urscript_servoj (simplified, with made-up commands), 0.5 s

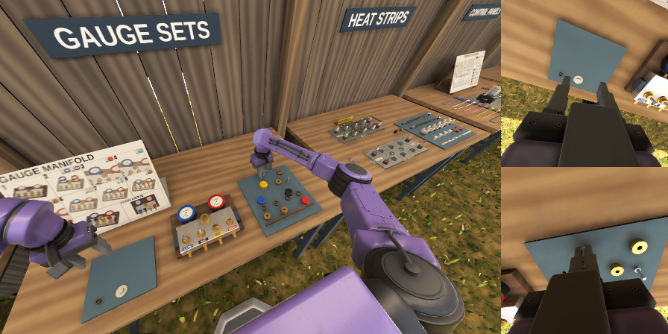R joints 69 42 108 70 -72 -107 58, 605 -297 35, 0 0 -100, 3 -100 0, 6. L joints 128 72 50 121 68 99 -155, 427 305 143, 0 0 -100, 19 -98 0, 50. Torso joints 785. Base. Camera 124 -32 644, 64 -28 -72, -40 -92 0
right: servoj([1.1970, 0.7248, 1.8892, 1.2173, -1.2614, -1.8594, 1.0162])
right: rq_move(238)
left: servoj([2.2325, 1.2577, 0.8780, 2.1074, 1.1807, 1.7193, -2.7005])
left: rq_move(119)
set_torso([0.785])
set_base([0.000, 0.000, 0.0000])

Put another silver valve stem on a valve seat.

right: servoj([1.3120, 0.7744, 1.8798, 1.4722, -1.0694, -2.0642, 1.3287])
right: rq_move(255)
left: servoj([2.2321, 1.2574, 0.8779, 2.1065, 1.1810, 1.7189, -2.7011])
set_base([0.000, 0.000, -0.0002])
